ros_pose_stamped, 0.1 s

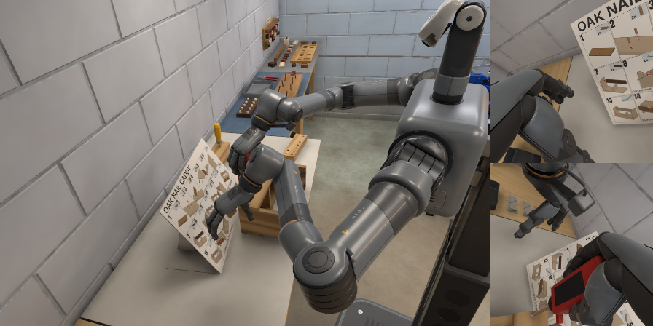R 521 155 296, 6 9 -99, 34 93 11, 32, tips -3 19 120, 25 62 123, 6 72 124, -15 69 121. L 480 319 232, 0 0 -100, -65 -76 0, 96, tips 16 10 123, 29 -102 125, 6 -104 124, -18 -104 121. Base. Camera 53 839 892, 47 -68 -57, -85 -52 -8
right_pose: {position: {x: 0.5209, y: 0.1553, z: 0.2965}, orientation: {x: 0.176, y: 0.983, z: 0.052, w: 0.022}}
right_gripper: {position: 0.0316}
right_thumb: {thumb_x: -0.0034, thumb_y: 0.0192, thumb_z: 0.1199}
right_index: {index_x: 0.0249, index_y: 0.0622, index_z: 0.1227}
right_middle: {middle_x: 0.0056, middle_y: 0.0723, middle_z: 0.1243}
right_ring: {ring_x: -0.0145, ring_y: 0.0687, ring_z: 0.1214}
left_pose: {position: {x: 0.4803, y: 0.3194, z: 0.2323}, orientation: {x: -0.939, y: 0.343, z: 0.000, w: 0.001}}
left_gripper: {position: 0.0960}
left_thumb: {thumb_x: 0.0165, thumb_y: 0.0098, thumb_z: 0.1225}
left_index: {index_x: 0.0286, index_y: -0.1017, index_z: 0.1249}
left_middle: {middle_x: 0.0056, middle_y: -0.1035, middle_z: 0.1241}
left_ring: {ring_x: -0.0177, ring_y: -0.1037, ring_z: 0.1209}
base: {forward: 0.0000, left: 0.0000, turn_left: 0.000}

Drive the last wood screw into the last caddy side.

right_pose: {position: {x: 0.5232, y: 0.1540, z: 0.2809}, orientation: {x: 0.186, y: 0.981, z: 0.045, w: 0.014}}
right_gripper: {position: 0.0168}
right_thumb: {thumb_x: 0.0202, thumb_y: 0.0715, thumb_z: 0.0977}
right_index: {index_x: 0.0230, index_y: 0.0402, index_z: 0.1129}
right_middle: {middle_x: 0.0056, middle_y: 0.0523, middle_z: 0.1175}
right_ring: {ring_x: -0.0135, ring_y: 0.0590, ring_z: 0.1187}
left_pose: {position: {x: 0.4831, y: 0.3201, z: 0.2307}, orientation: {x: -0.939, y: 0.343, z: 0.001, w: 0.000}}
left_gripper: {position: 0.0959}
left_thumb: {thumb_x: 0.0166, thumb_y: 0.0100, thumb_z: 0.1225}
left_index: {index_x: 0.0283, index_y: -0.1029, index_z: 0.1248}
left_middle: {middle_x: 0.0056, middle_y: -0.1037, middle_z: 0.1240}
left_ring: {ring_x: -0.0179, ring_y: -0.1038, ring_z: 0.1208}
